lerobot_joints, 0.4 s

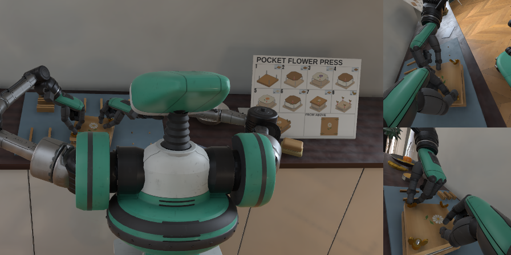R joints 95 24 -90 98 47 -28 54, 556 159 70, 8 48 -87, 68 61 41, 0, tips 16 36 123, 16 58 125, 7 44 74, -10 40 66, -22 39 60. L joints 115 67 -103 92 129 -70 -58, 522 258 69, -15 -3 -99, -23 97 0, 0, tips 33 -49 118, 17 -51 122, 6 -45 63, -10 -43 56, -22 -42 51. Torso joints 130. Base. Camera -917 219 1184, 78 -19 -60, -15 -98 12
{"right_j1.pos": 94.7, "right_j2.pos": 24.4, "right_j3.pos": -90.1, "right_j4.pos": 98.1, "right_j5.pos": 46.8, "right_j6.pos": -28.1, "right_j7.pos": 54.4, "right_grip.pos": 0, "right_thumb_x.pos": 15.6, "right_thumb_y.pos": 36.4, "right_thumb_z.pos": 123.3, "right_index_x.pos": 15.8, "right_index_y.pos": 57.7, "right_index_z.pos": 125.3, "right_middle_x.pos": 6.5, "right_middle_y.pos": 43.8, "right_middle_z.pos": 74.2, "right_ring_x.pos": -9.6, "right_ring_y.pos": 40.1, "right_ring_z.pos": 66.2, "right_little_x.pos": -21.6, "right_little_y.pos": 39.0, "right_little_z.pos": 59.9, "left_j1.pos": 114.7, "left_j2.pos": 66.6, "left_j3.pos": -102.9, "left_j4.pos": 91.6, "left_j5.pos": 128.8, "left_j6.pos": -70.0, "left_j7.pos": -57.6, "left_grip.pos": 0, "left_thumb_x.pos": 33.3, "left_thumb_y.pos": -48.7, "left_thumb_z.pos": 118.0, "left_index_x.pos": 17.2, "left_index_y.pos": -50.8, "left_index_z.pos": 121.7, "left_middle_x.pos": 6.3, "left_middle_y.pos": -44.8, "left_middle_z.pos": 63.1, "left_ring_x.pos": -10.4, "left_ring_y.pos": -42.6, "left_ring_z.pos": 55.7, "left_little_x.pos": -22.0, "left_little_y.pos": -41.7, "left_little_z.pos": 50.6, "t1.pos": 130.3, "forward.pos": 0.0, "left.pos": 0.0, "turn_left.pos": 0.0}

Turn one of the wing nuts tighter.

{"right_j1.pos": 94.0, "right_j2.pos": 24.1, "right_j3.pos": -90.5, "right_j4.pos": 97.4, "right_j5.pos": 46.1, "right_j6.pos": -28.0, "right_j7.pos": 54.5, "right_grip.pos": 15, "right_thumb_x.pos": 9.3, "right_thumb_y.pos": 21.2, "right_thumb_z.pos": 126.2, "right_index_x.pos": 15.8, "right_index_y.pos": 58.1, "right_index_z.pos": 124.6, "right_middle_x.pos": 6.5, "right_middle_y.pos": 43.8, "right_middle_z.pos": 74.3, "right_ring_x.pos": -9.6, "right_ring_y.pos": 40.8, "right_ring_z.pos": 65.8, "right_little_x.pos": -21.4, "right_little_y.pos": 39.0, "right_little_z.pos": 60.2, "left_j1.pos": 115.2, "left_j2.pos": 66.5, "left_j3.pos": -102.4, "left_j4.pos": 91.5, "left_j5.pos": 128.7, "left_j6.pos": -71.0, "left_j7.pos": -57.4, "left_grip.pos": 0, "left_thumb_x.pos": 17.1, "left_thumb_y.pos": -47.8, "left_thumb_z.pos": 118.7, "left_index_x.pos": 18.1, "left_index_y.pos": -45.2, "left_index_z.pos": 119.1, "left_middle_x.pos": 6.2, "left_middle_y.pos": -44.1, "left_middle_z.pos": 63.8, "left_ring_x.pos": -10.6, "left_ring_y.pos": -42.6, "left_ring_z.pos": 55.7, "left_little_x.pos": -21.4, "left_little_y.pos": -41.2, "left_little_z.pos": 50.8, "t1.pos": 130.0, "forward.pos": 0.0, "left.pos": 0.0, "turn_left.pos": 0.0}
